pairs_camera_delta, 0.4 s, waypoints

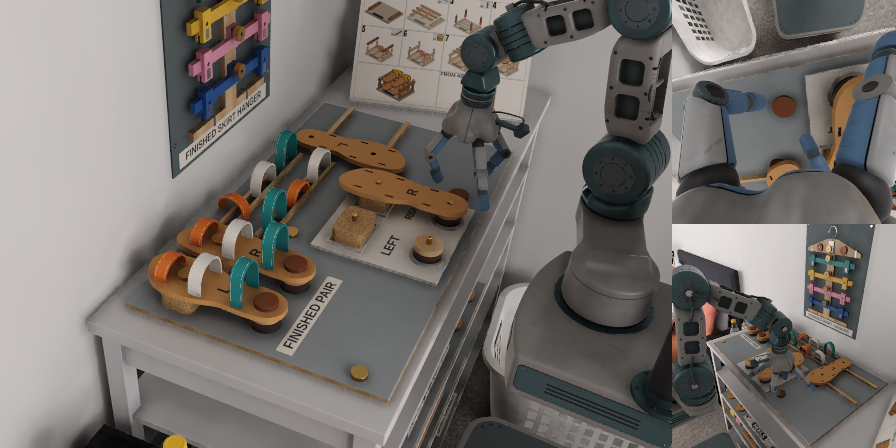R 244 -95 1542, -7 80 59, -98 5 -18, 70, tips 0 -42 151, 124 0 138, 0 46 155, -124 0 138. Base. Camera 876, 6 -81 -59

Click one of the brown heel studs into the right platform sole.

position x=+0 y=+0 z=+0 rotation rx=+0.1 ry=+0.0 rz=+0.0 grip=-20 thumb thumb_x=+0 thumb_y=+9 thumb_z=-22 index index_x=-1 index_y=+0 index_z=+1 middle middle_x=+0 middle_y=-12 middle_z=-24 ring ring_x=+0 ring_y=+0 ring_z=+0 | base forward=+0 left=+0 turn_left=+0.1
